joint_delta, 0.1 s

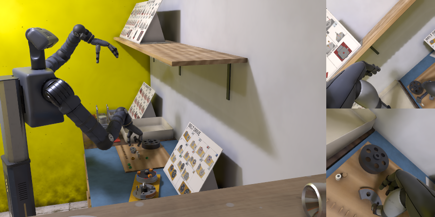R joints 33 9 -45 88 4 -93 62, 553 -64 857, -15 5 -99, 92 -35 -16, 23, tips 15 20 124, 15 74 126, 7 43 74, -10 40 66, -21 39 59. L joints 110 37 -60 113 80 -92 48, 469 71 1373, 25 -6 -97, -85 46 -24, 96, tips 15 12 123, 21 -106 124, 4 -106 125, -13 -107 122, -28 -104 102. Torso joints 770. Camera -460 -1789 1609, 56 79 -26, 81 -58 -1

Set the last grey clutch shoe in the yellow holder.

R498498499493498508501501t500500500i500500500m500500500r500500499l500500500
